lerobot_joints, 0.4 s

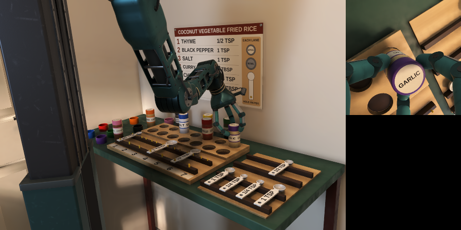R joints -58 23 81 -11 -73 160, 393 355 91, 26 -31 -91, -36 -91 21, 38, tips 0 -28 152, 23 14 152, -24 14 152. Torso joints 811. Base. Camera 109 -698 479, 6 96 -28, 99 -8 -7
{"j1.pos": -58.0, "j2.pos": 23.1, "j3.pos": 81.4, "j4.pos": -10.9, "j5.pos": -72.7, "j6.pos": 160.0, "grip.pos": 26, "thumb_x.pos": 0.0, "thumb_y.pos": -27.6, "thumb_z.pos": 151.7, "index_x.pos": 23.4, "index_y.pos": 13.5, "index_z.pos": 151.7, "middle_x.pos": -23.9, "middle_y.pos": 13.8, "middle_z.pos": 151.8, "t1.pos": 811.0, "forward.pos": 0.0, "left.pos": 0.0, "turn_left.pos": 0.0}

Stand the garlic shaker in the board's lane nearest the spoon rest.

{"j1.pos": -58.0, "j2.pos": 23.1, "j3.pos": 81.2, "j4.pos": -10.9, "j5.pos": -72.5, "j6.pos": 160.0, "grip.pos": 28, "thumb_x.pos": 0.0, "thumb_y.pos": -28.5, "thumb_z.pos": 151.6, "index_x.pos": 25.1, "index_y.pos": 14.9, "index_z.pos": 152.4, "middle_x.pos": -25.5, "middle_y.pos": 15.1, "middle_z.pos": 152.2, "t1.pos": 811.0, "forward.pos": 0.1, "left.pos": 0.0, "turn_left.pos": 0.0}
